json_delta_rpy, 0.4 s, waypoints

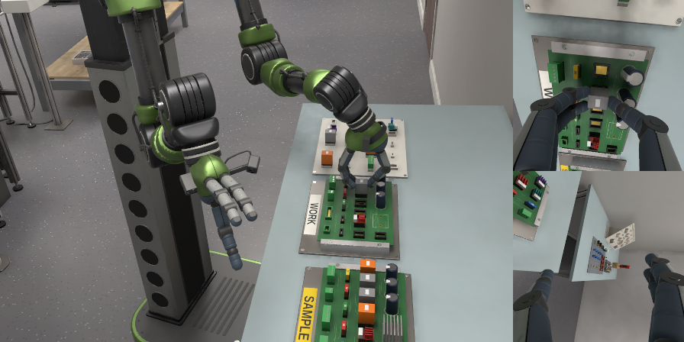R 459 -582 257, 67 -62 -41, 30 -28 91, 126, tips 0 -75 146, 12 74 147, -12 74 147. L 524 -99 57, -5 -3 -100, 97 22 -6, 22, tips 0 19 144, 12 -20 146, -12 -20 146. Base. Camera 775 -1138 787, -37 75 -54, 91 40 -8

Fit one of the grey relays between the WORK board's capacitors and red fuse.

{"right": {"position": {"x": 0.9, "y": 0.4, "z": 0.5}, "index": {"index_x": 0.0, "index_y": -0.1, "index_z": 0.0}, "middle": {"middle_x": 0.0, "middle_y": -0.1, "middle_z": 0.0}}, "left": {"position": {"x": 0.9, "y": -0.2, "z": 2.3}, "rotation": {"roll": 0.3, "pitch": 0.2, "yaw": 0.0}, "grip": 0.06, "thumb": {"thumb_x": 0.0, "thumb_y": -20.9, "thumb_z": -8.6}, "index": {"index_x": 0.0, "index_y": 18.7, "index_z": -6.4}, "middle": {"middle_x": 0.0, "middle_y": 17.8, "middle_z": -5.7}}, "base": {"forward": 0.0, "left": -0.2, "turn_left": 0.0}}
